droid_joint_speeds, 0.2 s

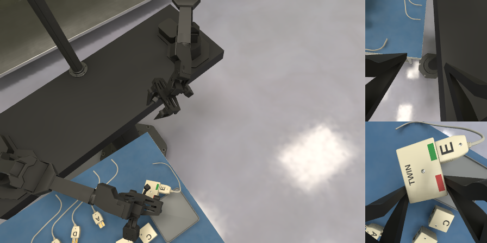R joints 31 46 44 20 85 83, 520 -118 85, -10 33 -94, 81 58 12, 54. L joints 44 3 104 40 59 104, 286 96 157, -17 -60 -78, -97 24 3, 66. Camera 744 -120 1127, -33 25 -91, 65 76 -2

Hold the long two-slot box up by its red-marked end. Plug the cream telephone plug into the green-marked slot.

[-0.04, 0.10, -0.07, -0.01, -0.30, 1.11, 0.33, 0.00, 0.00, 0.00, 0.00, 0.00, 0.00, 0.00]
